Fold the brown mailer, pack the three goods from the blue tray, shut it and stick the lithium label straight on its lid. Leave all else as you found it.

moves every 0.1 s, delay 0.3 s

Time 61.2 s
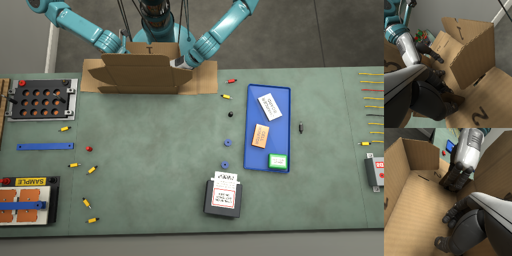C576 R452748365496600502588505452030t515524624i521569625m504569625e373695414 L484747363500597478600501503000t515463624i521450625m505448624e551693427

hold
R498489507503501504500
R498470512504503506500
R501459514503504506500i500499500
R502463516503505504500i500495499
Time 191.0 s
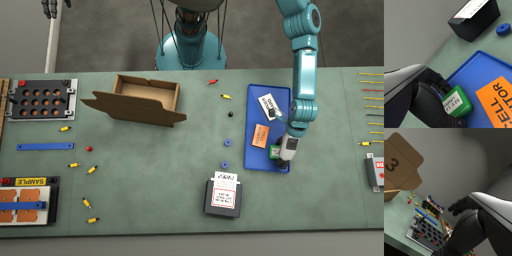C576 R383704411491582443487443419096t515488623i521605624m504607625e404691527 L578748289499600497511503599052t515493625i521426626m504426625e586687385

L500476500
L500467500
L500473499
L500489500
hold
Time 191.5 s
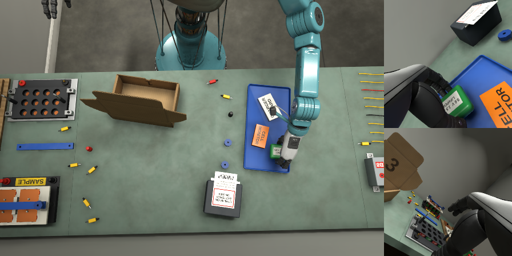C576 R383704411491582443487443419096t515488623i521605624m504607625e404691527 L578741289500600496511504599051t515492624i522426626m504426625e588686386

hold
L500499500
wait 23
L500477500
L498457501500501500500
L490453507500503500500
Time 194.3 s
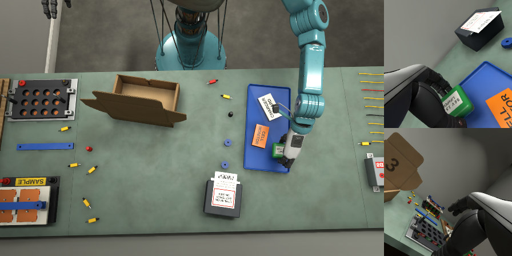C576 R383704411491582443487443419096t515488623i521605624m504607625e404691527 L578737289499600497511504599051t515492624i522426626m504426625e590683386

L479466514500505500500
L470480520500509500500
L463490524501513500500
L458497528501515500500
L455500531500516500500
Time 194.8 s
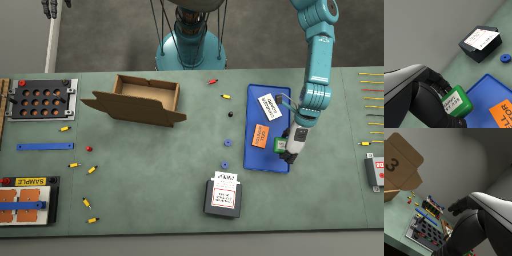C576 R383704411491582443487443419096t515488623i521605624m504607625e404691527 L574720292499600496515504599051t515492624i522426626m504426625e595678388

L453501532500516500500
L453501531501516501500
L453501531501515501500
L453501531500515501500
L453500531500516500500
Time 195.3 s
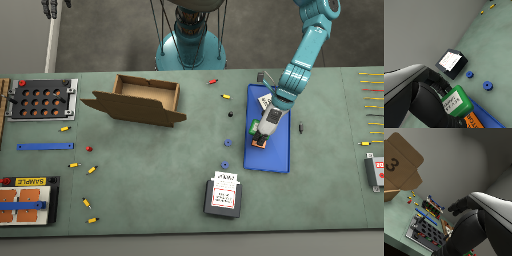C576 R383704411491582443487443419096t515488623i521605624m504607625e404691527 L552718306499600496539504592051t515492624i522426626m504426625e597680393

L453500531501516500500
L453501529501515500500
L452501528500515501500
L451500525500516501500e478514489
L450500521500517501500e472515486
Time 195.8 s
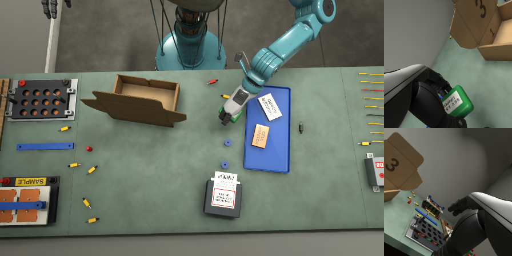C576 R383704411491582443487443419096t515488623i521605624m504607625e404691527 L528719323498600497563503577051t515492624i522426626m504426625e595683392

L448501516500518500500
L447501513500518500500
L446500510501519500500
L445500507501519501500
L444500506500519501500
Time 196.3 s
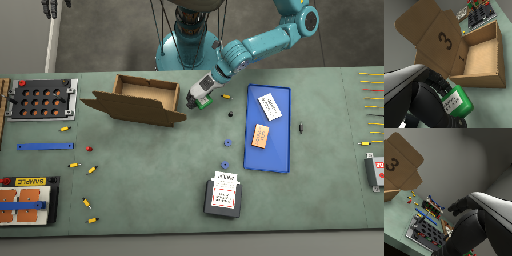C576 R383704411491582443487443419096t515488623i521605624m504607625e404691527 L502719335497600498583503556051t515492624i522426626m504426625e582690386

L444501506500519501500
L444500507500519500500
L445500507500519500500
L445501506500519501500
L449504506500518501500
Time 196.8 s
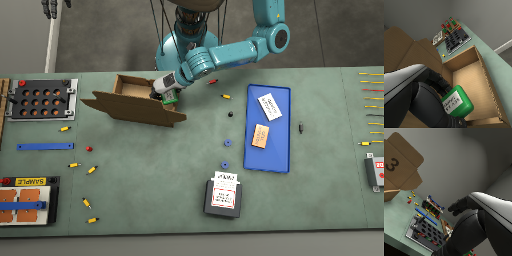C576 R383704411491582444487443419096t515488623i521605624m504607625e404691527 L473720339497600499597503525051t515492624i522426626m504426625e559693375

L461512505499513501500i499509498
L475522503499508500500
L489532501
L496537501500501500500
L500539501
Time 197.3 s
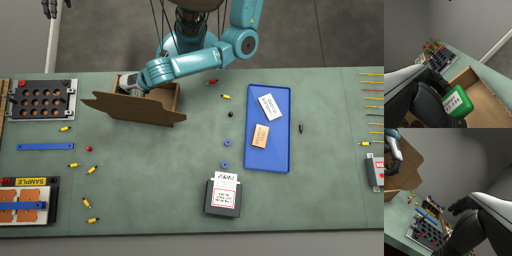C576 R383704411491582443487443419096t515488623i521605624m504607625e404691527 L447722342497600500600503494051t515492624i521426626m504426625e534689369

L501537501
L501528501
L500517500
L500511499
L500510500
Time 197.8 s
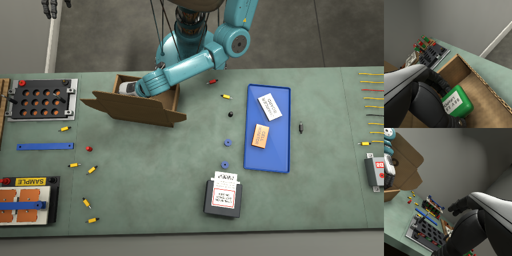C576 R383704411491582443487443419096t515488623i521605624m504607625e404691527 L444741342497600501599503490051t515493624i521427625m504426625e530693374

L500506501
hold
L500500500
hold
hold
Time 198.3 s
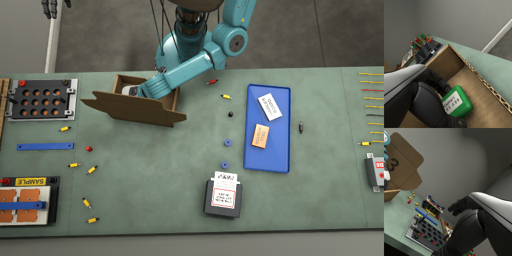C576 R383704411491582443487443419096t515488623i521605624m504607625e404691527 L444748342497600500599503490051t515493624i521427625m504426625e529694375

hold
hold
L499499500
hold
hold
L500499500
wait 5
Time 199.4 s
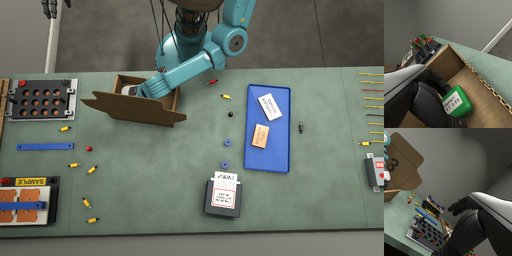C576 R383704411491582443487443419096t515488623i521605624m504607625e404691527 L444747342497600500599503490051t515493624i521427625m504426625e528694375

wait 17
Lt500493500i500504499m500503499
Lt500499500i500501500m500501500
Lt500501500i500499500m500499500
Lt500501500i500498500m500498500
Lt500502500i500498500m500497500
Lt500502500i500497500m500497500
Lt500505500i500490500m500490500
Lt500502500i500490500
Lt500499500m500493500
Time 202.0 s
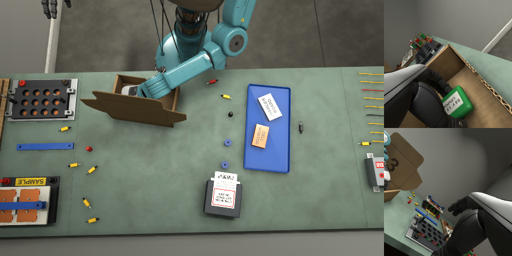C576 R383704411491582443487443419096t515488623i521605624m504607625e404691527 L444747342497600500599503490055t515495624i521424625m504424625e528694375

Lt500496500
L500498500t500495500
L500492500
L500490500
hold
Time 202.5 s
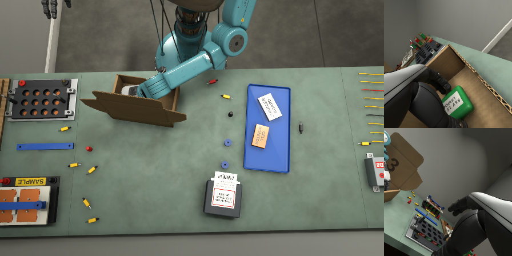C576 R383704411491582443487443419096t515488623i521605624m504607625e404691527 L444747342497600500599503490067t515497624i521414625m504414626e528694375

L500498500
hold
hold
hold
hold
hold
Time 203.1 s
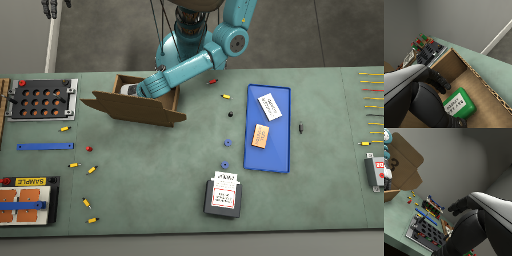C576 R383704411491582443487443419096t515488623i521605624m504607625e404691527 L444744342497600500599503490064t515493624i521414625m504414626e529693375

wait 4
L500482500t500505500i500494500m500494500
L500464500t500510500i500489500m500489500
L500455499t500515500i500487501m500484500
L502457499t500514499i500487499m500485500
L509462498500498500500i500491499
L519470497500494500500t500504499
L534483496501490500500
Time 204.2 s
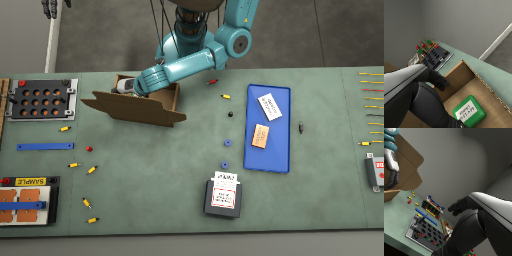C576 R383704411491582443487443419096t515488623i521605624m504607625e404691527 L444728342497600500599503490094t515508624i521399626m504398626e531690371

L547493495501486500500
L553498494500484500500
L554499494500483500500
L554500494500483500500
L555500494500484500500e548501517
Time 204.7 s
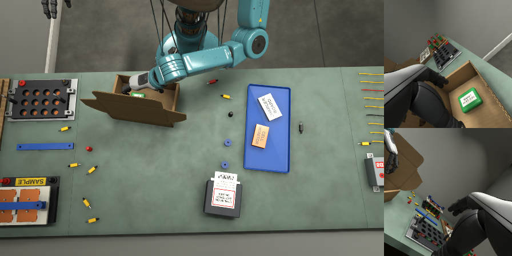C576 R383704411491582443487443419096t515488623i521605624m504607625e404691527 L462720340496600499599504510096t515511623i521396625m504394626e549692371

L555499494501484500500
L554499493501483499500
L554499493500483499500
L554500492500484499500
L553499491500484500500
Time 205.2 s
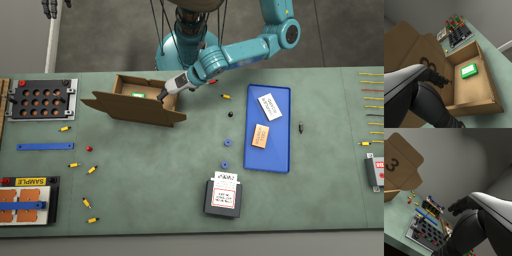C576 R383704411491582443487443419096t515488623i521605624m504607625e404691527 L488719337496600499593504536096t515512623i521396625m504394626e570692378

L553499489500483500500
L553499487500483500500e530485523
L553499486500483499500
L553499485500483499500
L552498484500483499500
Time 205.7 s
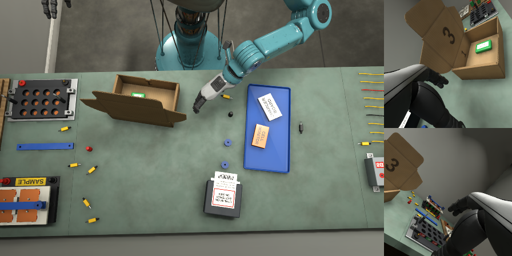C576 R383704411491582443487443419096t515488623i521605624m504607625e404691527 L519718332497600498576504565096t515512623i521396625m504394626e595683392

L552498483500482500500
L552498483500482500500
L552499484500483499500
L552499484500483499500
L552498484500483499500
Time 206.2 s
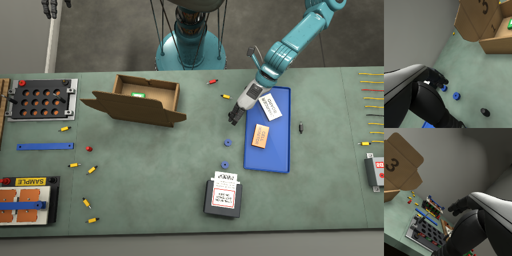C576 R383704411491582443487443419096t515488623i521605624m504607625e404691527 L546717323497600497552504585096t515512623i521396625m504394626e603679402

L549498485500484500500
L531499491500489500500
L512500497
hold
hold
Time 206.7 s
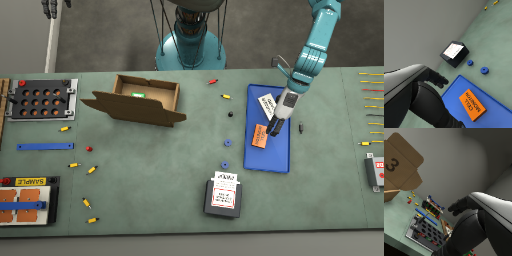C576 R383704411491582443487443419096t515488623i521605624m504607625e404691527 L569717316498600497529504596096t515512623i521396625m504394626e604679407

hold
hold
hold
hold
hold
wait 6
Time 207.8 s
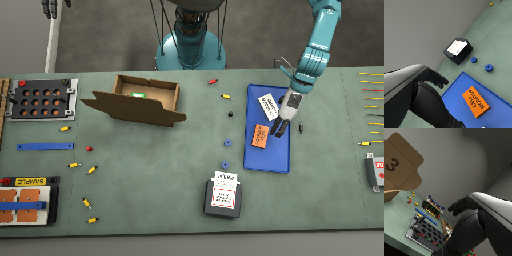C576 R383704411491582443487443419096t515488623i521605624m504607625e404691527 L570717316499600496527504596096t515512623i521396625m504394626e604679407

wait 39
L494518490
L487535482500501500500
L485544479
L487542481
L491540487
L494537493
L497529498
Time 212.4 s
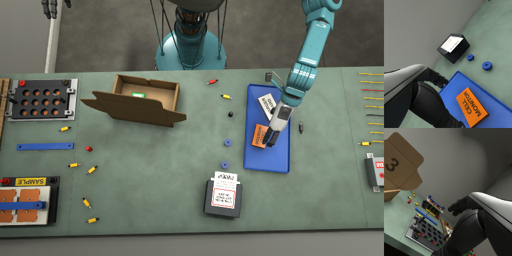C576 R383704411491582444487443419096t515488623i521605624m504607625e404691527 L566730309499600497528503596096t515512623i521396625m504394626e601682402

L499520500
L500513500
L500511500
L500507500
hold
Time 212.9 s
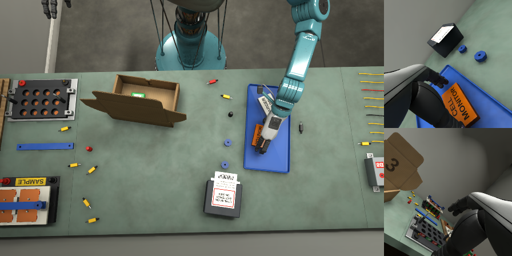C576 R383704411491582443487443419096t515488623i521605624m504607625e404691527 L563746307499600497528504596096t515512623i521396625m504394626e594688399

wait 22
Lt500498501i500502501m500502500
Lt500496501i500504500m500505499
Lt500495501
Lt500494501i500504500m500505500
Li500505500m500506500
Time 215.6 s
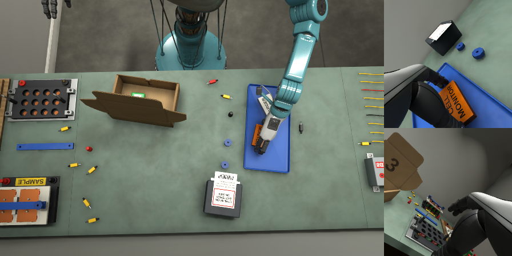C576 R383704411491582443487443419096t515488623i521605624m504607625e404691527 L563748307499600496528504596096t515511623i521397625m504394626e593689399

Li500505500m500506500
Lt500498500i500505500m500505500
Lt500503500i500499500m500505500
Lm500505500
Lm500505500
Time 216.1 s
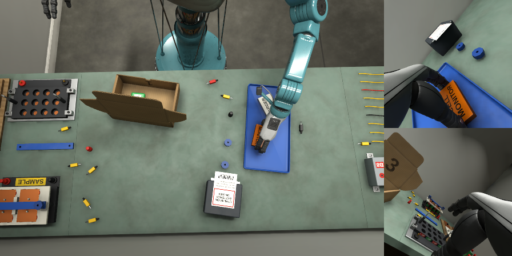C576 R383704411491582443487443419096t515488623i521605624m504607625e404691527 L563748307499600497528504596086t515506624i521404625m504403625e593689399

Lm500505500
Lt500497501i500502500m500501500
Lt500491502i500506501m500501500
Lt500486503i500508501m500502500
Li500507501m500504500
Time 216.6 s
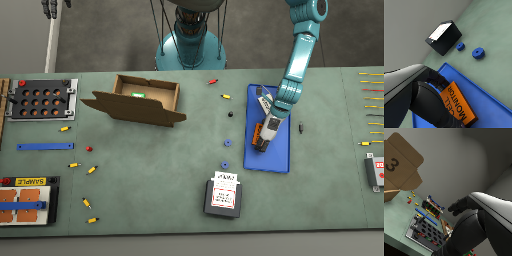C576 R383704411491582443487443419096t515488623i521605624m504607625e404691527 L563748307499600497528504596087t515509624i521404625m504410625e593689399

Lm500506500
L500499500
L500494500
L500487500
L500476500
L500469500
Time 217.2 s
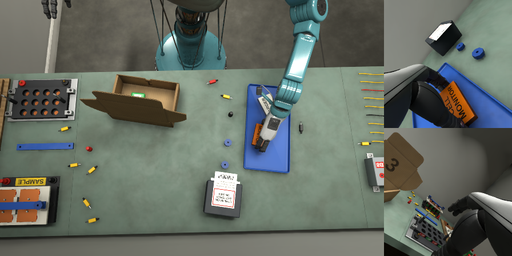C576 R383704411491582443487443419096t515488623i521605624m504607625e404691527 L563747307499600497528504596081t516505625i521408626m504408625e593689399

L500476499
L500491500
hold
hold
hold
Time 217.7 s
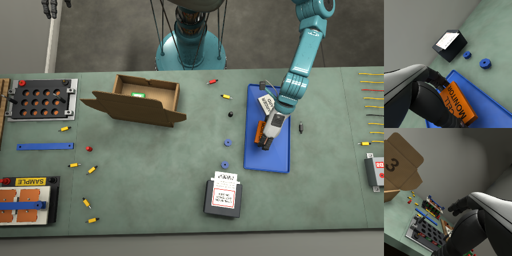C576 R383704411491582443487443419096t515488623i521605624m504607625e404691527 L563736307499600496528504596081t516505625i521408626m504408625e597685399

hold
L501500500
hold
hold
hold
hold
hold
Lt499491502
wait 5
